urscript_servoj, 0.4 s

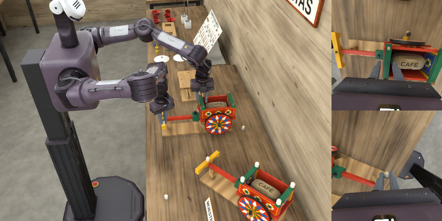R joints 104 22 -113 108 -70 7 56, 419 -56 161, 0 0 -100, -87 -49 0, 15. L joints 101 -4 -124 44 -73 31 50, 623 46 188, 0 1 -100, 100 0 0, 32. Torso joints 801. Base. Camera 407 -1237 1153, 2 78 -62, 100 -7 -5
servoj([1.8145, 0.3773, -1.9654, 1.8877, -1.2138, 0.1164, 0.9769]) # right
rq_move(220) # right
servoj([1.7574, -0.0680, -2.1558, 0.7743, -1.2712, 0.5456, 0.8705]) # left
rq_move(181) # left
set_torso([0.801])
set_base([0.000, 0.000, 0.0000])

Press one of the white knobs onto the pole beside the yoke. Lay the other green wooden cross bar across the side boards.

servoj([1.7953, 0.2658, -1.9310, 1.8121, -1.2302, 0.1340, 1.0203]) # right
rq_move(255) # right
servoj([1.8378, 0.0833, -2.1317, 0.9027, -1.3047, 0.5284, 0.7919]) # left
set_base([0.000, 0.000, -0.0002])
